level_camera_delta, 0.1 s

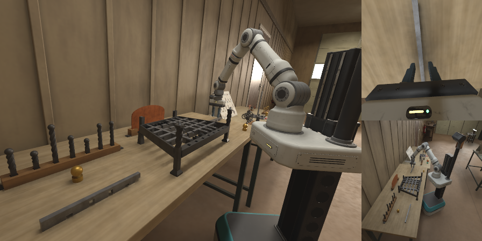R 288 277 1256, 0 100 -1, -78 0 63, 34. Base. Camera 329, 2 26 97, 100 -7 0

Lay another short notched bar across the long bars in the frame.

R497504496 B500500500
